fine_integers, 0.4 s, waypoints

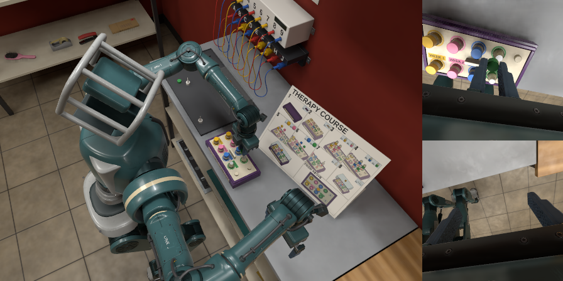R 321 -453 1048, 0 0 -100, 0 -100 0, 110. L 425 -83 899, 0 1 -100, 3 -100 -1, 19. Base. Camera 20 -622 1937, 25 50 -83, 89 -45 0
32079,-45253,104823,31409,-1,-3,11000,42493,-8339,89897,-31348,-454,39,1892,0,0,0

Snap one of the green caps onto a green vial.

32072,-45246,104821,31417,-1,0,11000,42705,-9477,89088,-31389,-255,-62,923,-4,15,1
